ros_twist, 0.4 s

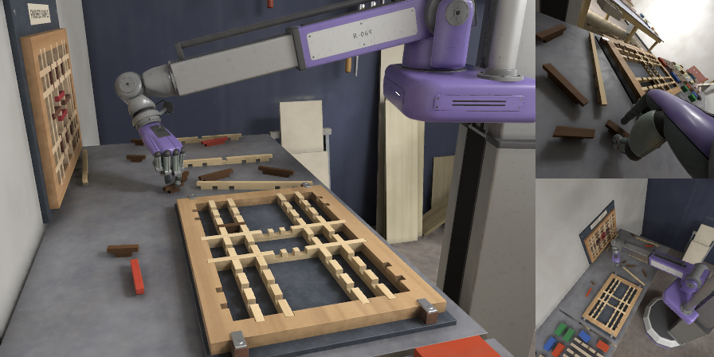R 672 185 830, 0 0 -100, -77 63 0, 7, tips 15 29 122, 15 66 123, 6 37 87, -8 32 78, -18 32 70. Base. Camera 399 1187 1202, 5 -94 -34, -100 -5 0

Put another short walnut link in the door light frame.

twist: {linear: {x: 0.001, y: 0.000, z: -0.016}, angular: {x: -0.02, y: 0.02, z: -0.02}}
gripper: {position: 0.000}
thumb: {thumb_x: 0.000, thumb_y: 0.016, thumb_z: 0.000}
index: {index_x: 0.001, index_y: -0.001, index_z: 0.001}
middle: {middle_x: 0.000, middle_y: 0.000, middle_z: 0.000}
ring: {ring_x: 0.000, ring_y: 0.000, ring_z: 0.000}
little: {little_x: 0.000, little_y: 0.000, little_z: 0.000}
cmd_vel: {linear: {x: 0.000, y: 0.000}, angular: {z: 0.000}}
